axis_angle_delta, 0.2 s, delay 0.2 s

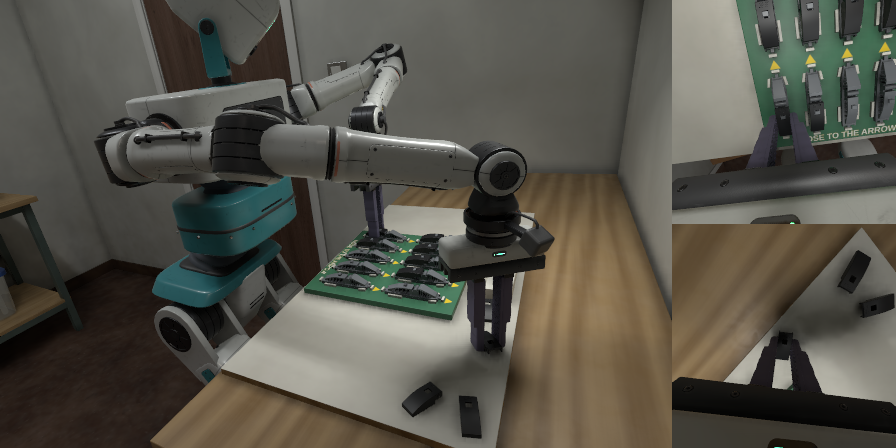R 621 -177 26, 0 0 -100, -85 -52 0, 21. L 336 125 48, 1 0 -100, -4 -100 0, 20. Base. Camera 667 -684 426, -44 82 -37, 89 43 -12

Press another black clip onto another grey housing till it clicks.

right position: 0.0 0.0 0.1; gripper: 0.0
left position: 0.0 0.0 -0.3; rotation: -1.00 -0.03 -0.08 0.2; gripper: 0.0
base: 0.0 0.0 0.0
